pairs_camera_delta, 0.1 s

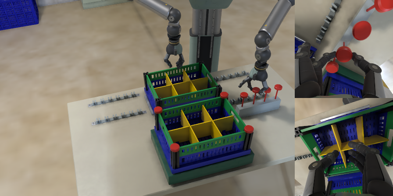R 159 -197 1878, 6 76 65, 99 -10 3, 24, tips 0 -22 145, 23 20 147, 0 20 147, -23 19 147. L 598 -44 1758, 7 76 65, 71 42 -57, 33, tips 0 26 144, 23 -87 140, 0 -24 145, -23 -85 141. Base. Camera 1314, -6 -76 -65

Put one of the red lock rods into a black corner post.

R: position x=+0 y=+0 z=+0 grip=+1 thumb thumb_x=+0 thumb_y=+0 thumb_z=+0 index index_x=+0 index_y=+0 index_z=+0 middle middle_x=+0 middle_y=+0 middle_z=+0 ring ring_x=+0 ring_y=+0 ring_z=+0 | L: position x=-2 y=-26 z=-23 rotation rx=+0.0 ry=+0.1 rz=+0.0 grip=-15 thumb thumb_x=+0 thumb_y=-38 thumb_z=-20 index index_x=+0 index_y=+6 index_z=+3 middle middle_x=+0 middle_y=+53 middle_z=-35 ring ring_x=+0 ring_y=+7 ring_z=+4 | base forward=+0 left=+0 turn_left=+0.0
